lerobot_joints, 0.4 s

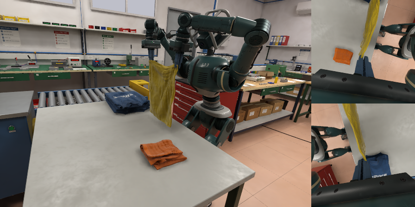R joints 149 34 -120 97 -39 88 -38, 392 -136 1179, -1 13 -99, 100 0 -1, 3. L joints 147 35 -116 98 -40 89 -35, 388 129 1180, 0 -14 -99, -100 0 0, 3. Torso joints 352. Base. Camera 931 826 1274, -49 -81 -33, -86 50 6
{"right_j1.pos": 148.6, "right_j2.pos": 34.1, "right_j3.pos": -119.6, "right_j4.pos": 96.9, "right_j5.pos": -38.7, "right_j6.pos": 88.5, "right_j7.pos": -38.1, "right_grip.pos": 2, "left_j1.pos": 146.7, "left_j2.pos": 34.7, "left_j3.pos": -115.9, "left_j4.pos": 97.6, "left_j5.pos": -40.4, "left_j6.pos": 89.1, "left_j7.pos": -35.4, "left_grip.pos": 2, "t1.pos": 351.6, "forward.pos": 0.0, "left.pos": 0.0, "turn_left.pos": 0.0}

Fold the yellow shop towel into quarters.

{"right_j1.pos": 148.5, "right_j2.pos": 34.1, "right_j3.pos": -119.5, "right_j4.pos": 96.9, "right_j5.pos": -38.7, "right_j6.pos": 88.5, "right_j7.pos": -38.2, "right_grip.pos": 0, "left_j1.pos": 146.6, "left_j2.pos": 34.7, "left_j3.pos": -115.9, "left_j4.pos": 97.5, "left_j5.pos": -40.3, "left_j6.pos": 89.1, "left_j7.pos": -35.6, "left_grip.pos": 0, "t1.pos": 351.6, "forward.pos": 0.1, "left.pos": -0.2, "turn_left.pos": 0.0}
